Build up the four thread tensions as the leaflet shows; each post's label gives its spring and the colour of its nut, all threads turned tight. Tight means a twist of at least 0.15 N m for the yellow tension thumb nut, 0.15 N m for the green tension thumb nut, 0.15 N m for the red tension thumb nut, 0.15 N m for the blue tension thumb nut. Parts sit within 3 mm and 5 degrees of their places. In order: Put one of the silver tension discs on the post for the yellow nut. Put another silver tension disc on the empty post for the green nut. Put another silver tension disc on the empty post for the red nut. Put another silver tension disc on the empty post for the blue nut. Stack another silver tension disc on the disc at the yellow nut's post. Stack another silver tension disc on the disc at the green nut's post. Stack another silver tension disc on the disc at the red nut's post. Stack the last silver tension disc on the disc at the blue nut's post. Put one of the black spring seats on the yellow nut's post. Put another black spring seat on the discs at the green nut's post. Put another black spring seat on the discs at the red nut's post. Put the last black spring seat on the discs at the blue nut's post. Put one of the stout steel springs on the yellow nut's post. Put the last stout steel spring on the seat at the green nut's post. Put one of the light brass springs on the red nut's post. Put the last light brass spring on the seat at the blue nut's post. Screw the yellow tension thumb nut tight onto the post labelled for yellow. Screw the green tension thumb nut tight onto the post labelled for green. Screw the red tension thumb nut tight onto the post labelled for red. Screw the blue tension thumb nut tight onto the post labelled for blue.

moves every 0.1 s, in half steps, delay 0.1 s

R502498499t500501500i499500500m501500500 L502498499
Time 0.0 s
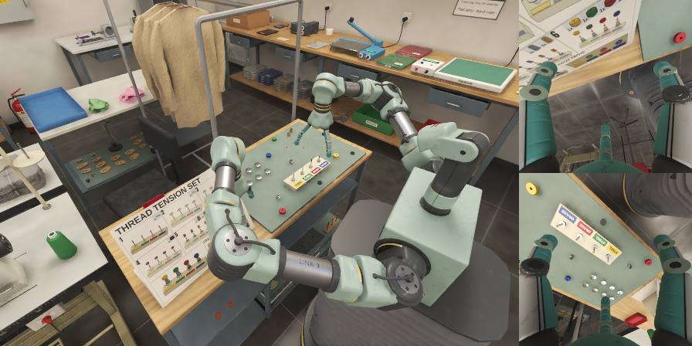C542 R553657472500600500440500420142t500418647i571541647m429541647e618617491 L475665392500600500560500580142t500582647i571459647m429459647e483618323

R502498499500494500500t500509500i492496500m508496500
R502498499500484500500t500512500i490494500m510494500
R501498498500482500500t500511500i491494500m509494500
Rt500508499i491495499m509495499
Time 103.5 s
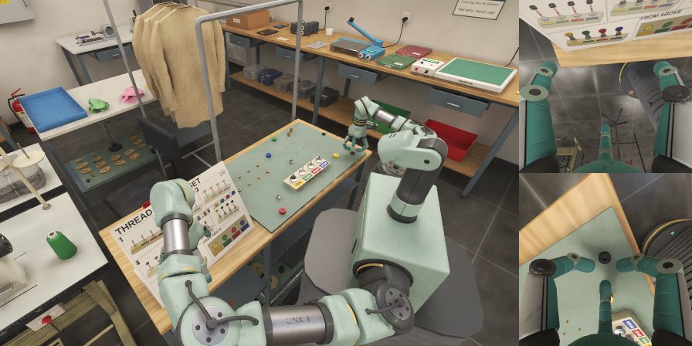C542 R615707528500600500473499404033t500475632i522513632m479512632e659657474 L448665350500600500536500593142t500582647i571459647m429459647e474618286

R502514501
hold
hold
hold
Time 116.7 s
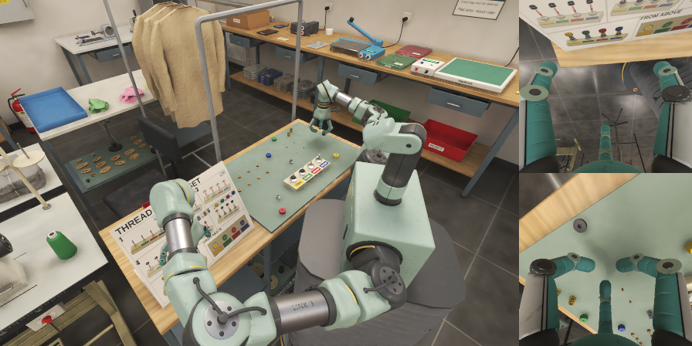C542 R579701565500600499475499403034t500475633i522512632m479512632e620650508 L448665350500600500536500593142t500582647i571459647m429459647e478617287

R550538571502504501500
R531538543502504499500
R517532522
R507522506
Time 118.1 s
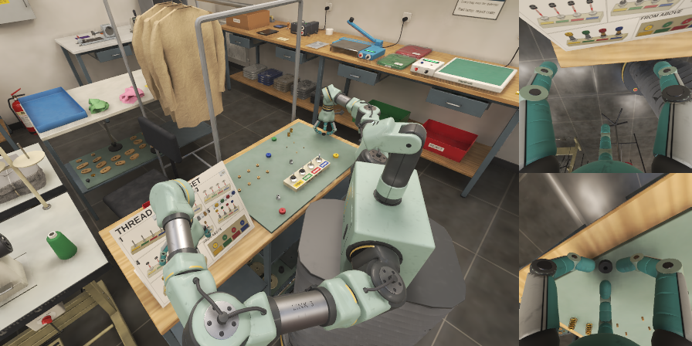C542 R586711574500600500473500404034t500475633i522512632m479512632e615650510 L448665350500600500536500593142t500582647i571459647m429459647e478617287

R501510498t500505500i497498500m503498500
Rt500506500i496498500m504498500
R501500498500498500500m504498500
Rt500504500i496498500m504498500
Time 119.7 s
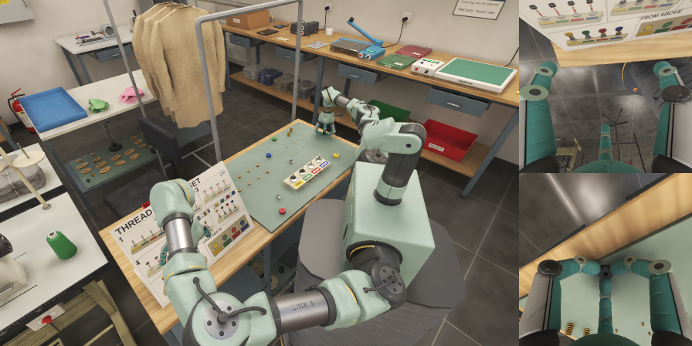C542 R586712574500600500474500403017t500483632i514508632m486508632e615650510 L448665350500600500536500593142t500582647i571459647m429459647e478617287

R475430434
R465442400e564518475
R456454381500502500500
R452464371
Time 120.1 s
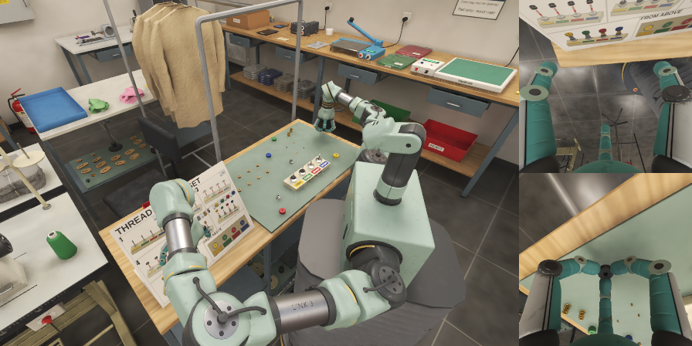C542 R582702564500600500474500403017t500483632i514508632m486508632e624651506 L448665350500600500536500593142t500582647i571459647m429459647e478617287

R451468369
R450472366
R450472366
R450472365
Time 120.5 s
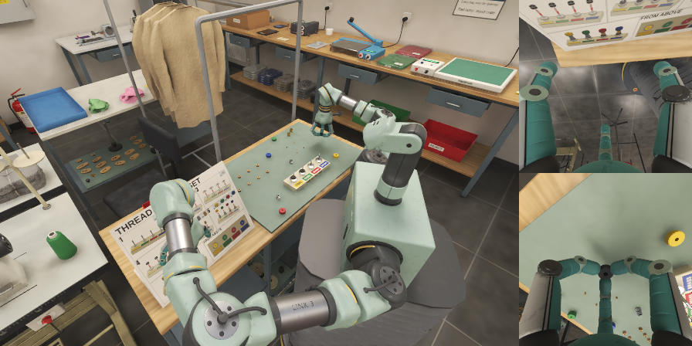C542 R574697544500600501474501404017t500483632i514508632m486508632e630653503 L448665350500600500536500593142t500582647i571459647m429459647e478617287

R450472365498500501500
R450472365
R450474366
R451476369e464502517
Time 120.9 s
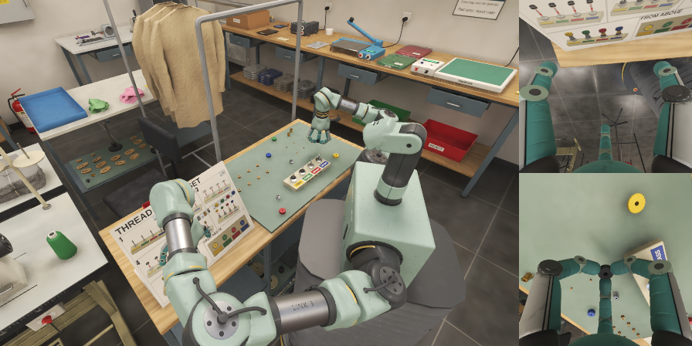C542 R565692522500600501473501404017t500483632i514508632m486508632e630653504 L448665350500600500536500593142t500582647i571459647m429459647e478617287

R452478371
R457486383498502499500
R463498399
R474512426
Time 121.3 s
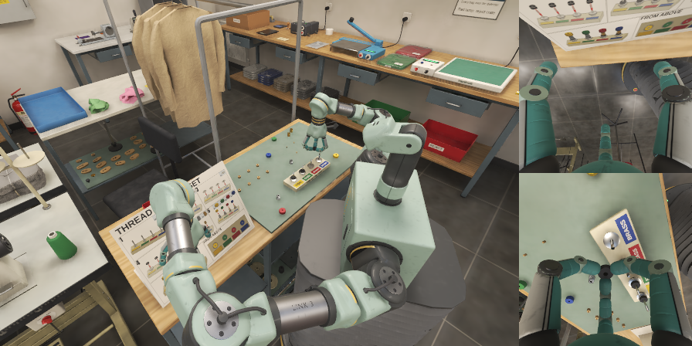C542 R558690502500600501473501404017t500483632i514508632m486508632e623652507 L448665350500600500536500593142t500582647i571459647m429459647e478617287

R484520454
R495520476
R499514489499500502500
hold
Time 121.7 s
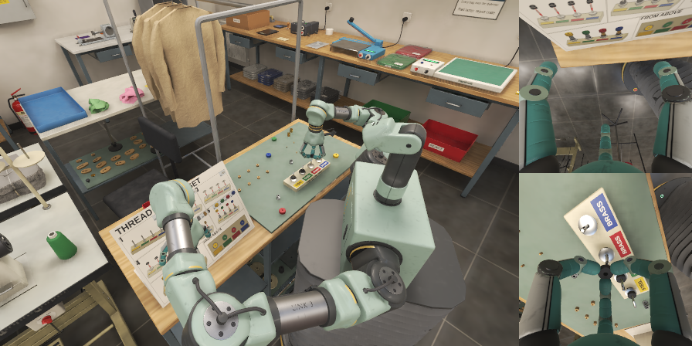C542 R555693495501600500473500404017t500483632i514508632m486508632e621652507 L448665350500600500536500593142t500582647i571459647m429459647e478617287

R501502498
hold
hold
hold
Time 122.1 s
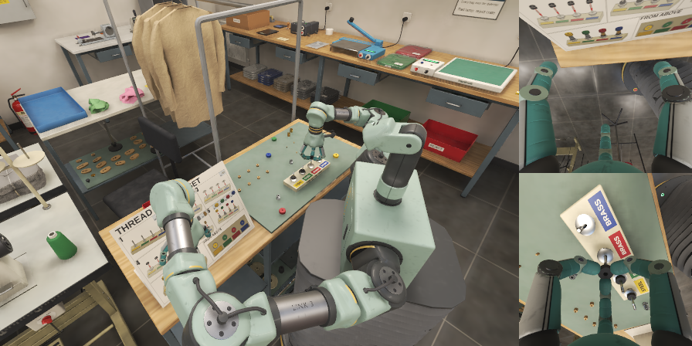C542 R555694495500600500473500404017t500483632i514508632m486508632e622652507 L448665350500600500536500593142t500582647i571459647m429459647e478617287

hold
R502500499
R502502499
R501506496
R501506496
hold
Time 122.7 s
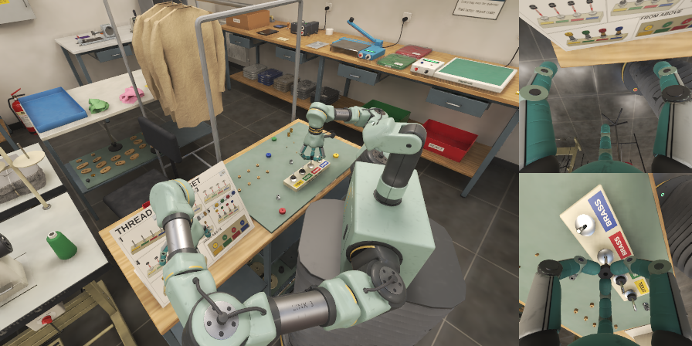C542 R555695495500600500473500404017t500483632i514508632m486508632e622652507 L448665350500600500536500593142t500582647i571459647m429459647e478617287

R502502499
hold
hold
R501498498
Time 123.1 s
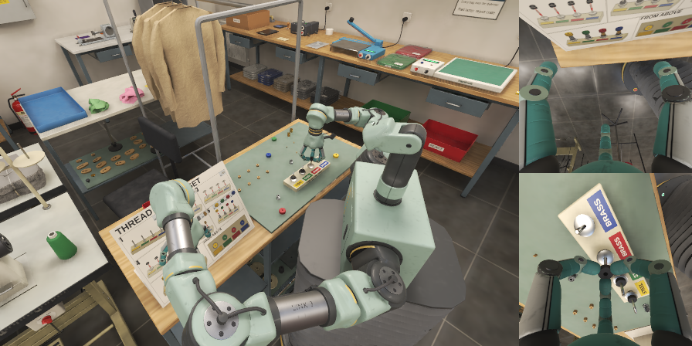C542 R555696495500600500473500404017t500483632i514508632m486508632e622653507 L448665350500600500536500593142t500582647i571459647m429459647e478617287

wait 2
Rm505497497
R501502498
R501512496
R503524497
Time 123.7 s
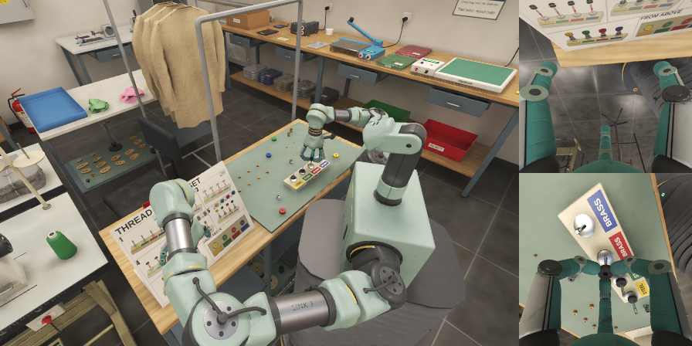C542 R555696495500600500473500404017t500483632i514508632m486508632e622653507 L448665350500600500536500593142t500582647i571459647m429459647e478617287

R502532499
R502534499
R501528498
R501520496
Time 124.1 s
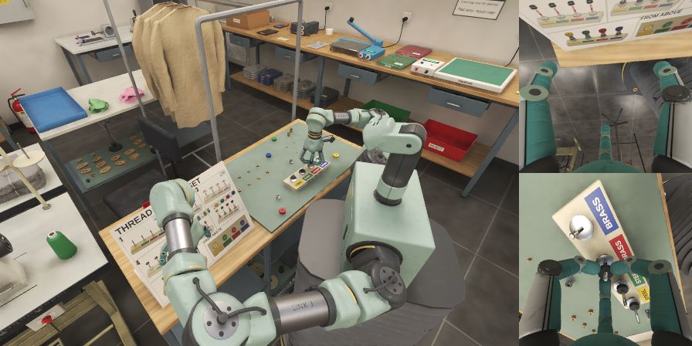C542 R555702495500600500473500404017t500483632i514508632m486508632e623653507 L448665350500600500536500593142t500582647i571459647m429459647e478617287

R501512498
Rt500501500i498499499m503499499
R502500499500498500500t500501500i499500500m501500500
R502498499500496500500t500498500i501501500m499501500
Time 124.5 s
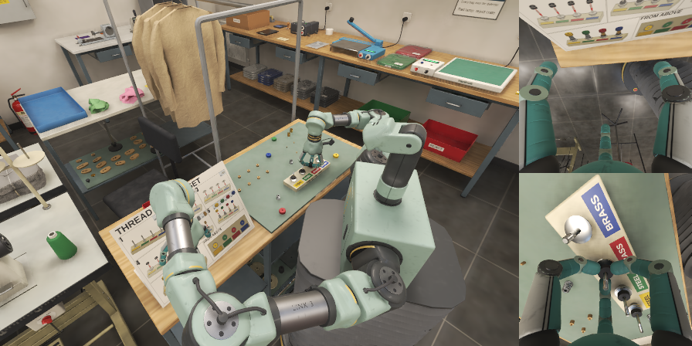C542 R555704495500600500473500404017t500483632i515508632m486508632e623653507 L448665350500600500536500593142t500582647i571459647m429459647e478617287

Rt500497500i502501500m497501500e496506501
Rt500496499i503502499m497502499
Rt500494500i506503500m494504500
Ri505503500
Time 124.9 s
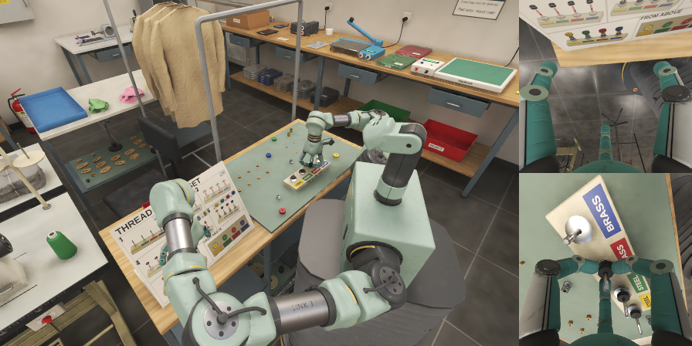C542 R555704495500600500474500403023t500479632i517510632m483509632e623654506 L448665350500600500536500593142t500582647i571459647m429459647e478617287

hold
R501494496
R501480496
R501462496
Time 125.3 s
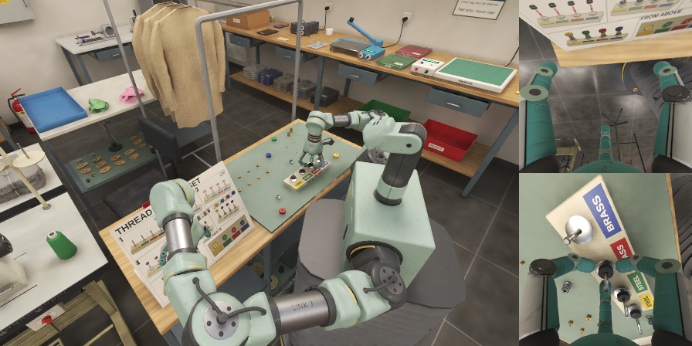C542 R555704495500600500474500403033t500475632i521512632m479512633e623654506 L448665350500600500536500593142t500582647i571459647m429459647e478617287

R501432498
R501408498
R501394498
R501392496
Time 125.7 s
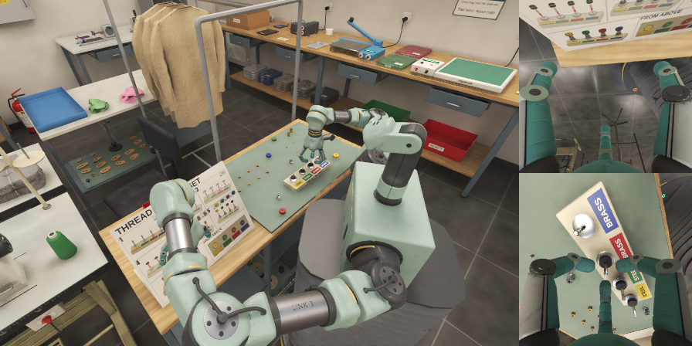C542 R555693495500600500474500403033t500475632i521512632m478512633e621652508 L448665350500600500536500593142t500582647i571459647m429459647e478617287

R501410496
R501432496
R502460499
hold
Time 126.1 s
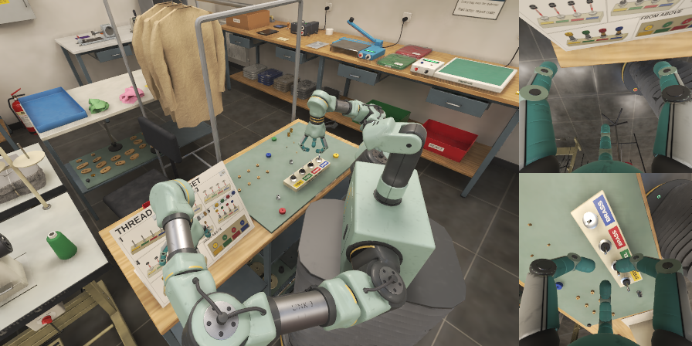C542 R555680494500600500474500403033t500475632i521512632m478512633e617648509 L448665350500600500536500593142t500582647i571459647m429459647e478617287

hold
hold
hold
B502503501
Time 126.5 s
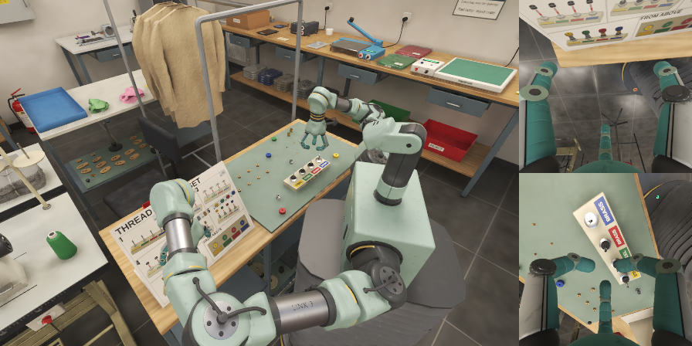C542 R555679495500600500474500403033t500475632i521512632m478512633e617648509 L448665350500600500536500593142t500582647i571459647m429459647e478617287

B508513503
R499496496 B516527506
B523539508
B528547510
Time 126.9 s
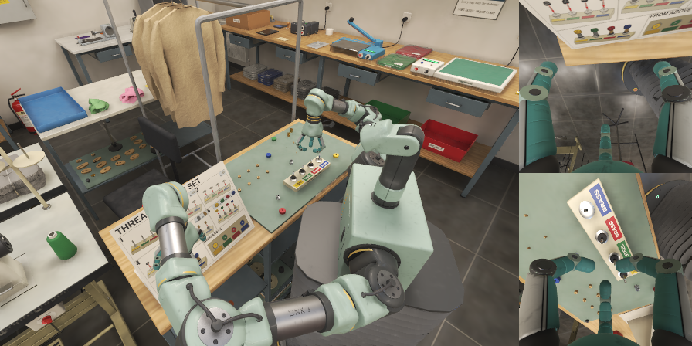C542 R546679487500600500476500403033t500475632i521512632m478512633e606648502 L441665341500600500535501594142t500582647i571459647m429459647e472617278

B529549510
B527545509
B521535507
B513522505
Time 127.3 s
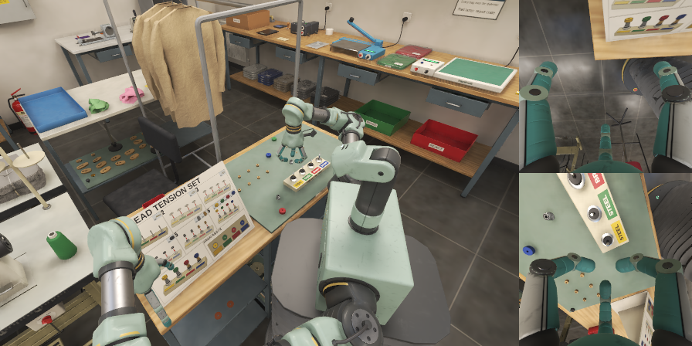C542 R525678469501600501478501402033t500475632i521512632m478512633e588648488 L424666321501600501532499595142t500582647i571459647m429459647e458617260

hold
hold
hold
hold
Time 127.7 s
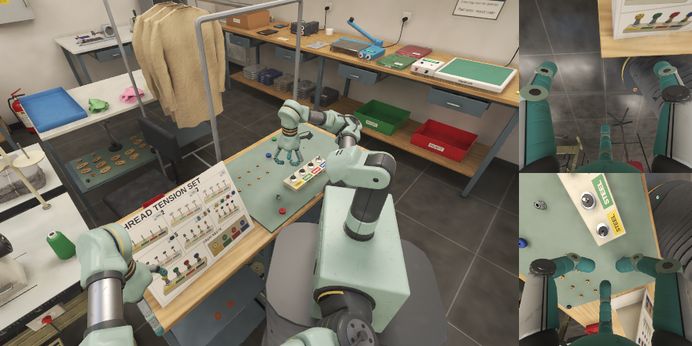C542 R525679469500600500478500402033t500475632i521512632m478512633e587648486 L425664320500600500532500595142t500582647i571459647m429459647e457617258

hold
hold
hold
hold
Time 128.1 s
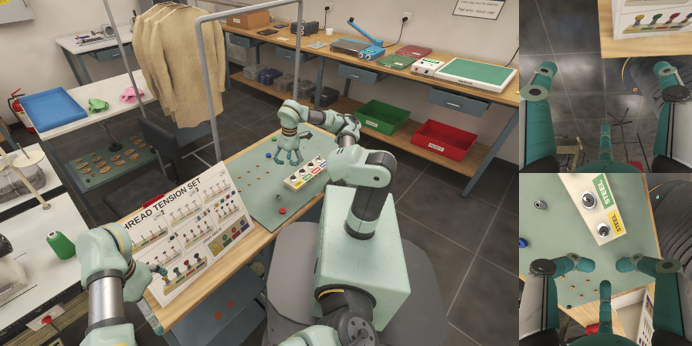C542 R524678468500600500479500402033t500475632i521512632m478512633e586648486 L423665319500600500532500595142t500582647i571459647m429459647e457617258

hold
hold
hold
hold
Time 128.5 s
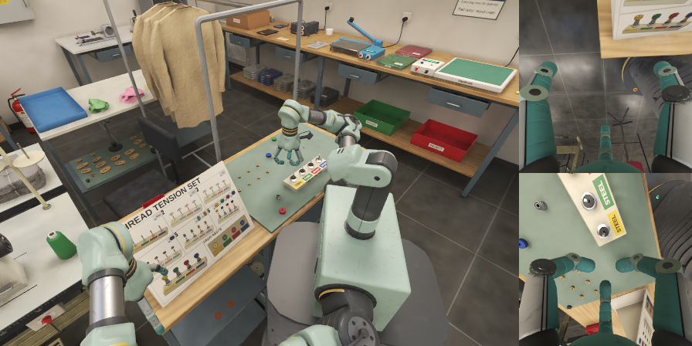C542 R524679469500600500479500402033t500475632i521512632m478512633e586648486 L424665320500600500532500595142t500582647i571459647m429459647e457617258

R483502501500504500500
R461508505500510500500
R428518512500512500500
R397526516500514500500
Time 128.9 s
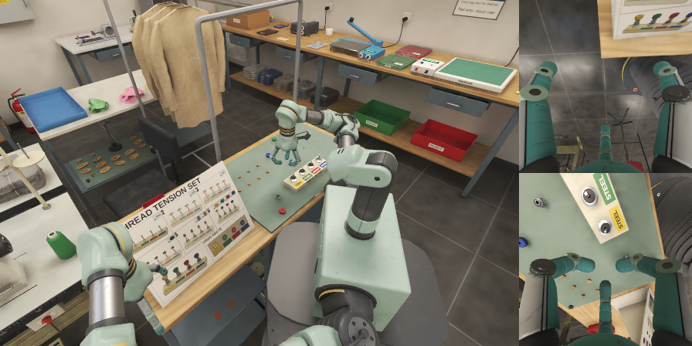C542 R519680470500600500475500403033t500475632i521512632m478512633e582647487 L424665320500600500532500595142t500582647i571459647m429459647e457617258

R375530520500514500500
R364534523502516501500
R360534524501516502500
R360536524501514502500
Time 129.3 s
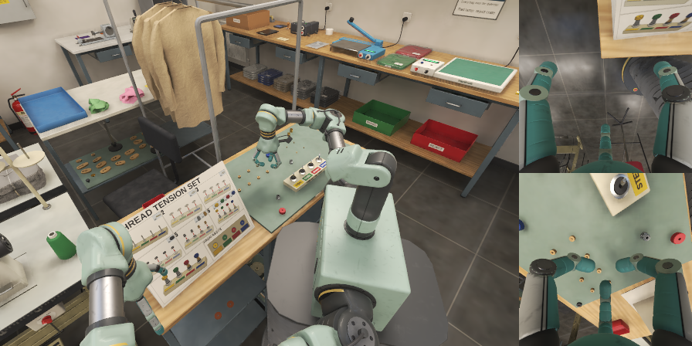C542 R498686474501600500467500406033t500475632i521512632m478512633e564642489 L424665320500600500532500595142t500582647i571459647m429459647e457617258

R360536524501514502500e373486492
R358536523501514502500e369488485
R357536525501516502500
R358536523501514502500
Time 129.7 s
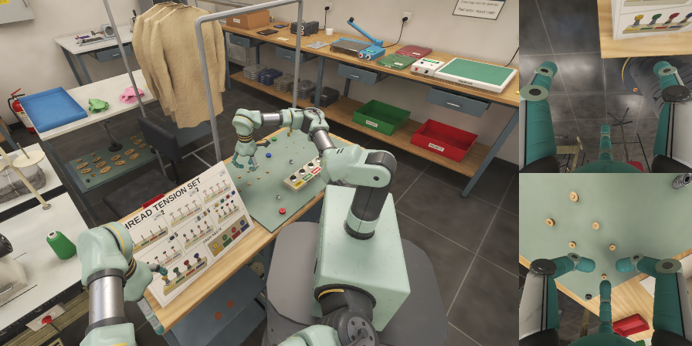C542 R475692478501600500459500409033t500475632i521512632m478512633e544640487 L424665320500600500532500595142t500582647i571459647m429459647e457617258

R359536525501514502500
R360534524501514502500
R362534524499514502500
R367534521502514501500
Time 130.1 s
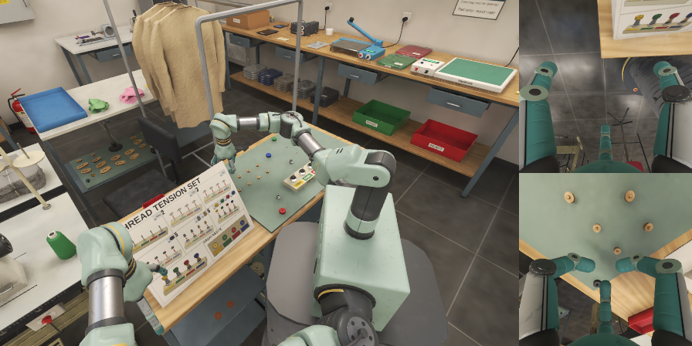C542 R451698482500600499452500412033t500475632i521512632m478512633e522641480 L424665320500600500532500595142t500582647i571459647m429459647e457617258

R386540519502514501500
R411544513502516501500
R445542509501516502500
R474536505501514502500
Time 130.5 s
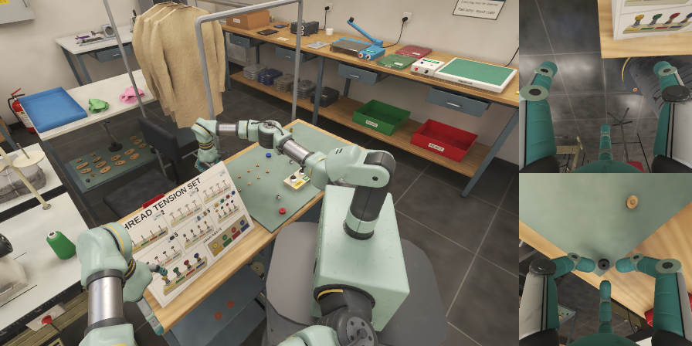C542 R435706485501600500445500417033t500475632i521512632m478512633e504645469 L424665320500600500532500595142t500582647i571459647m429459647e457617258

R493524502501510502500
hold
hold
hold
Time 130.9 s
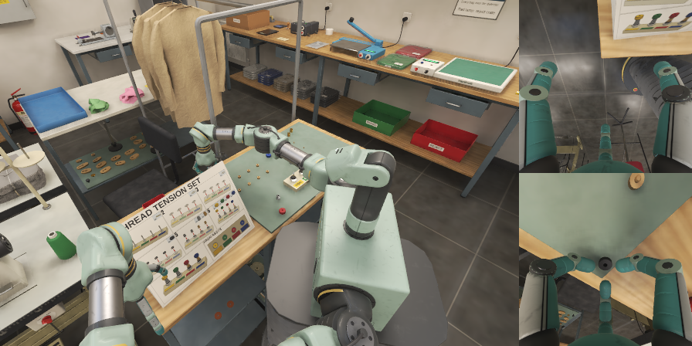C542 R433709485500600500441500419033t500475632i521512632m478512633e502647467 L424665320500600500532500595142t500582647i571459647m429459647e457617258

hold
hold
hold
R505498497
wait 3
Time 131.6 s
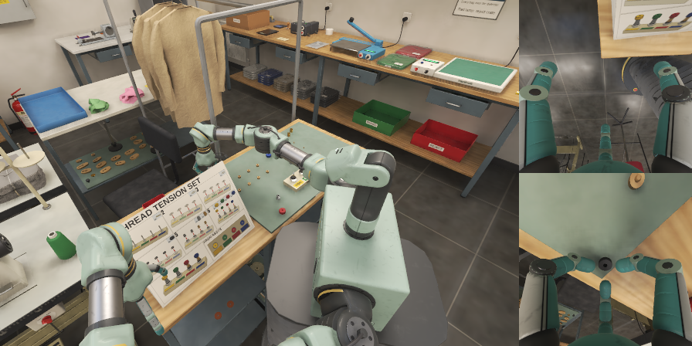C542 R434709485500600500441500419033t500475632i521512632m478512633e503647468 L424665320500600500532500595142t500582647i571459647m429459647e457617258

R505502497
R505508497
R505516497
R505520497
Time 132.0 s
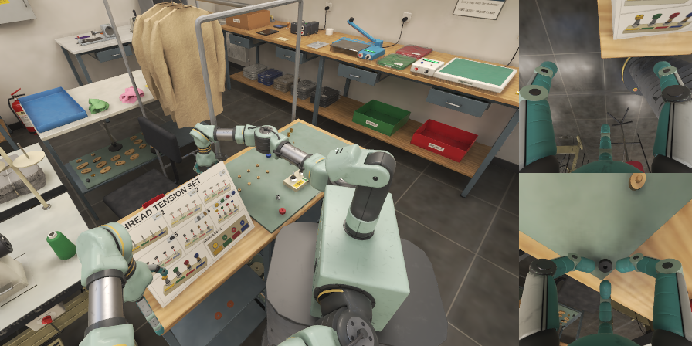C542 R434711485500600500441500419033t500475632i521512632m478512633e503648468 L424665320500600500532500595142t500582647i571459647m429459647e457617258

R505518497
R504512499t500505500i497498500m504498500
R502506499500498500500t500506500i496498500
R502500499500496500500m504498500
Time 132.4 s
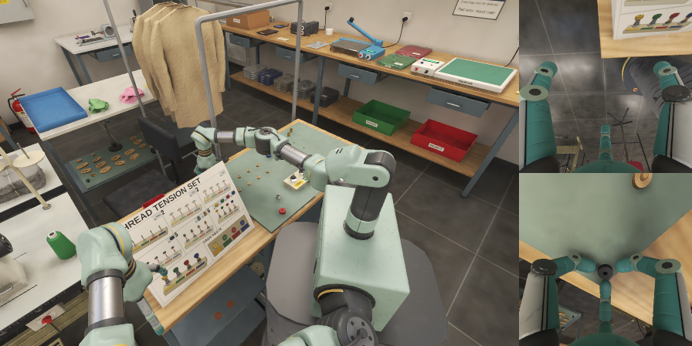C542 R434714485500600500441500419028t500479632i519511632m481511633e503650468 L424665320500600500532500595142t500582647i571459647m429459647e457617258

Rt500503500i496498500m504497500
R503498497t500503500i496498500m504498500
Ri496498500m504498500
Rt500499500i499500500m501500500
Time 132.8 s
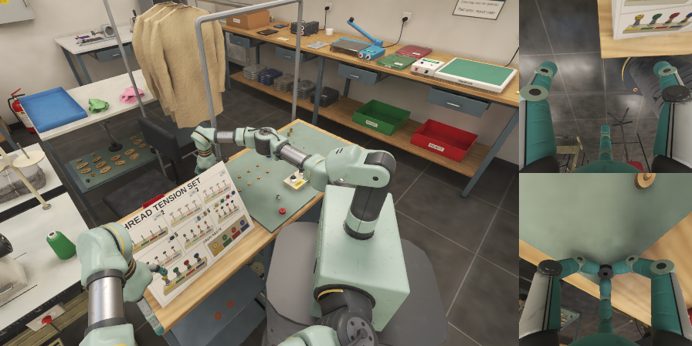C542 R434714485500600500443500418019t500483632i515509632m484509633e503650468 L424665320500600500532500595142t500582647i571459647m429459647e457617258

Rt500501499i497498498m503498498
Rt500502498i495497497m505497497
Rt500503498
Rt500503499m505497498
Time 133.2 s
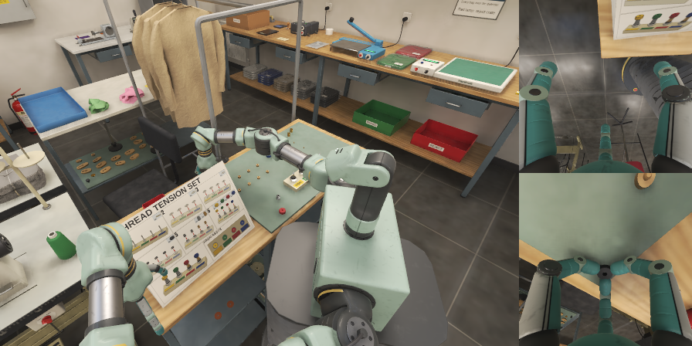C542 R434714485500600500443500418017t500483632i514508632m485508632e503650468 L424665320500600500532500595142t500582647i571459647m429459647e457617258

R503494497t500503499
R503488497
R506470500500498500500
R508444500500496500500m505498497
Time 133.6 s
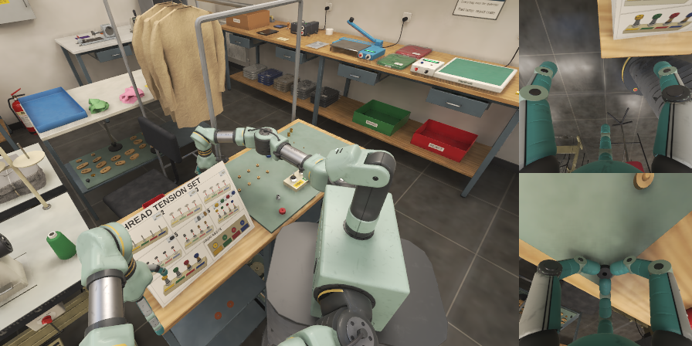C542 R434713485500600500443500418017t500483632i514508632m486508632e503649468 L424665320500600500532500595142t500582647i571459647m429459647e457617258

R532430503500494500500
R571434508500492500500
R611450514500492500500
R634466518500492500500
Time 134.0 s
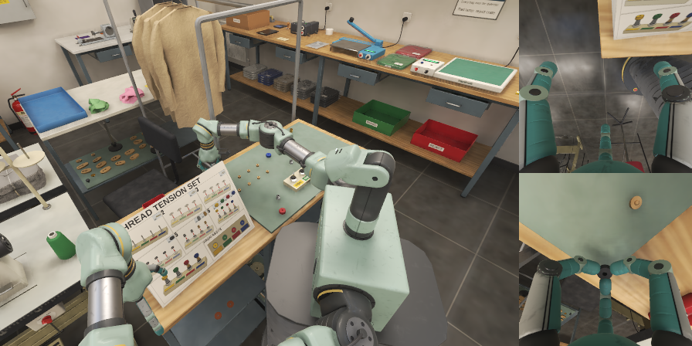C542 R442703487500600500446500416017t500483632i514508632m486508632e513644475 L424665319500600500532500595142t500582647i571459647m429459647e457617258

R642476519500492500500
R644480519500492500500
R642482519498490499500
R643482517499492498500
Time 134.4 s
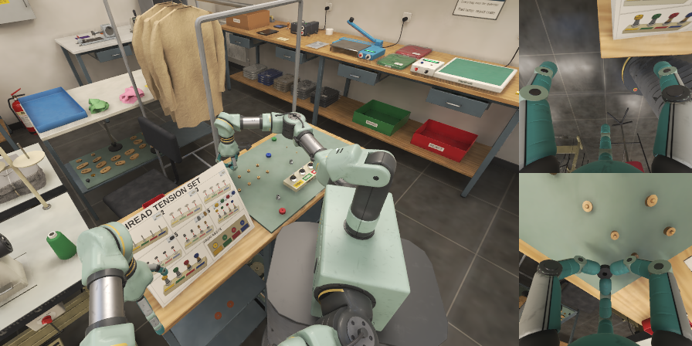C542 R465700490499600500450500413017t500483632i514508632m486508632e536643486 L424665320500600500532500595142t500582647i571459647m429459647e457617258

R642482519499492498500
R642480519501492498500
R642480519500490500500
R643480517500490500500
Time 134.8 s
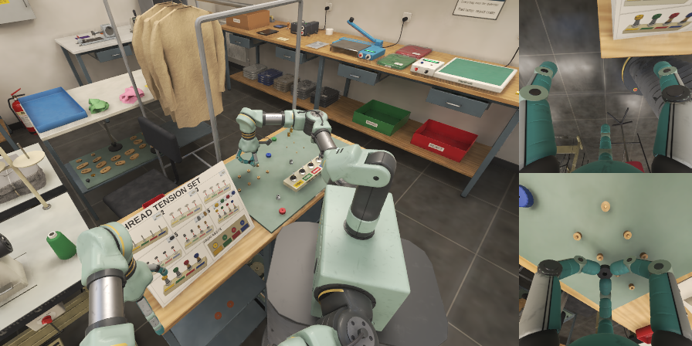C542 R488697494500600500454500411017t500483632i514508632m486508632e559644489 L424665320500600500532500595142t500582647i571459647m429459647e457617258

R642482519500492500500
R642482519500492500500
R642482519499492498500
R641480518499492498500
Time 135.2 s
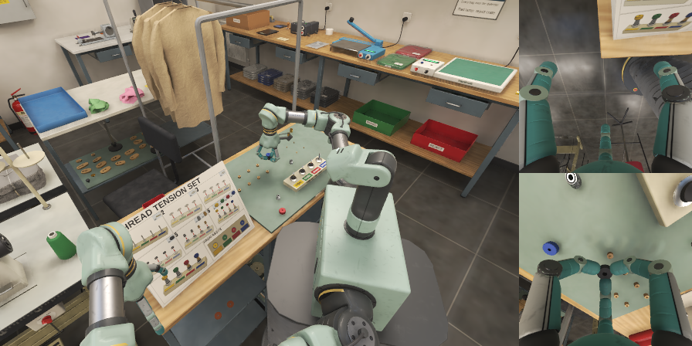C542 R511695497499600500459500409017t500483632i514508632m486508632e581647487 L424665320500600500532500595142t500582647i571459647m429459647e457617258

R641480518501492498500e610526466
R641482518500492500500e607524461
R642482519500492500500e607518454
R642482519500492500500
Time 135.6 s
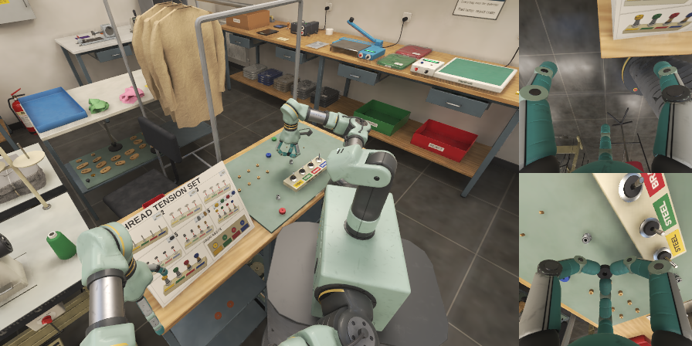C542 R534692501499600500463500407017t500483632i514508632m486508632e600651481 L424665320500600500532500595142t500582647i571459647m429459647e457617258

R641482518501492498500
R637482517501492498500
R625488516501492498500
R606498514501492498500
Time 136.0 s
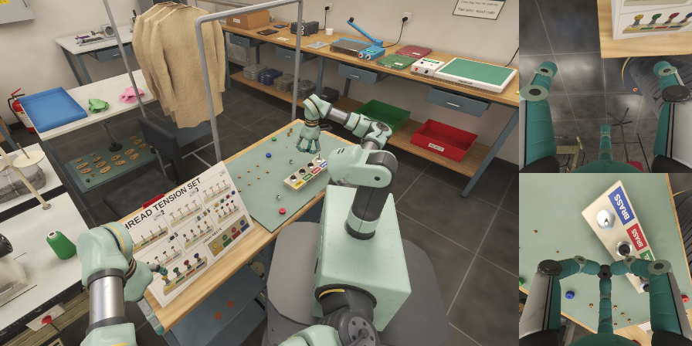C542 R556690504500600500467500406017t500483632i514508632m486508632e616649471 L424665320500600500532500595142t500582647i571459647m429459647e457617258

R578510510500490500500
R548520506500490500500
R525522501
R509516498
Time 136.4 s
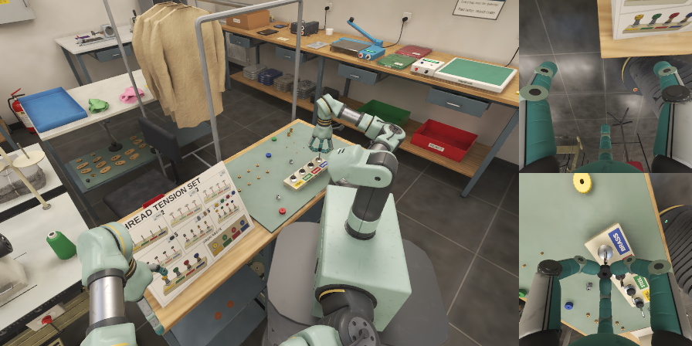C542 R566693506500600500472500404017t500483632i514508632m486508632e622649466 L424665320500600500532500595142t500582647i571459647m429459647e457617259

hold
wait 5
R499498498
Rt500503498i496499498m504497497
hold
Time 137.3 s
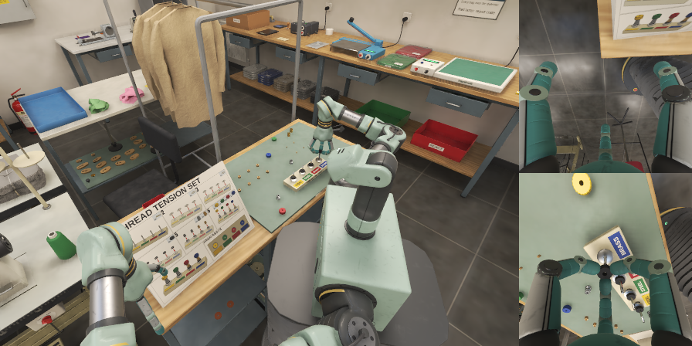C542 R566694506500600500472500404017t500483632i514508632m486508632e623650466 L424665320500600500532500595142t500582647i571459647m429459647e457617259

hold
hold
R501500498
R501502498
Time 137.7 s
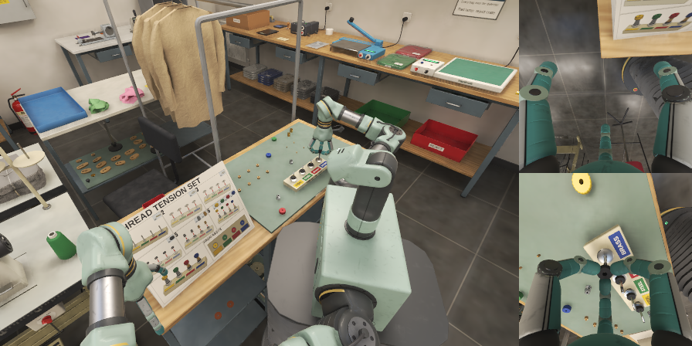C542 R566694505500600500472500404017t500483632i514508632m486508632e623650466 L424665320500600500532500595142t500582647i571459647m429459647e457617259

R501504498
R501506496
R503504497
R503502497
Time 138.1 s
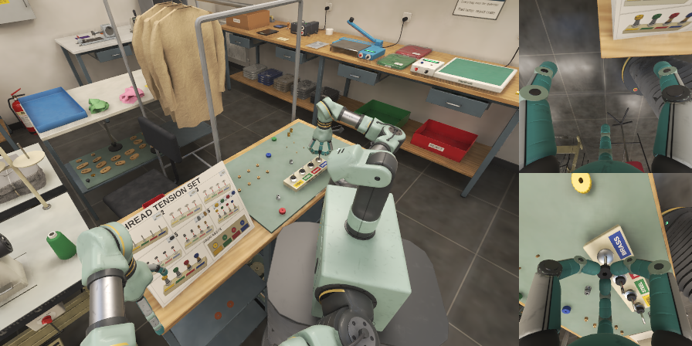C542 R566695505500600500472500404017t500483632i514508632m486508632e623651466 L424665320500600500532500595142t500582647i571459647m429459647e457617259

R502500499
hold
hold
hold
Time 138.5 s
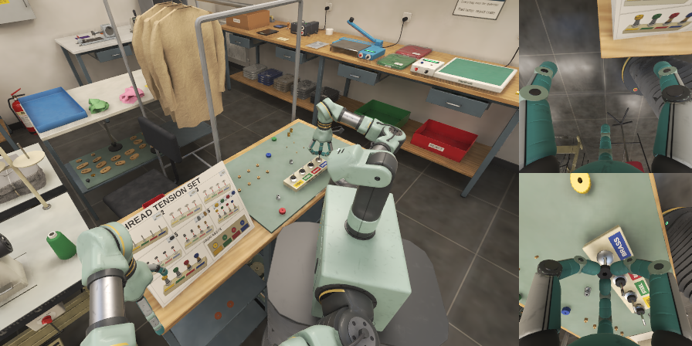C542 R566696506500600500472500404017t500483632i514508632m486508632e623651466 L424665320500600500532500595142t500582647i571459647m429459647e457617259

R501508498
R501520496
R501530496
R501534498
